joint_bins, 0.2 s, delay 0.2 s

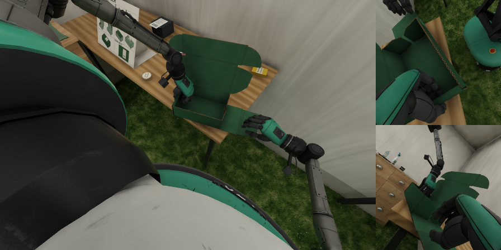R joints 18 12 -20 66 105 -70 -102, 439 7 825, 8 73 -67, 7 67 74, 21, tips 15 29 124, 21 65 126, 4 65 126, -12 66 121, -28 68 109. L joints -67 126 26 97 114 -34 -53, 401 338 833, -11 41 -91, -26 87 42, 10, tips 15 -33 124, 20 -57 123, 4 -60 124, -13 -59 121, -28 -59 109. Torso joints 330. Base. Head 35 59. Camera 74 39 1369, 39 30 -87, 57 -82 -3

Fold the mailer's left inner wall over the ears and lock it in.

126 131 128 142 127 130 137 55 128 128 128 128 128 128 128 128 128 128 128 128 128 128 128 141 126 122 135 127 125 130 0 128 128 128 128 129 127 128 128 128 128 128 128 128 128 128 119 128 128 128 128 128
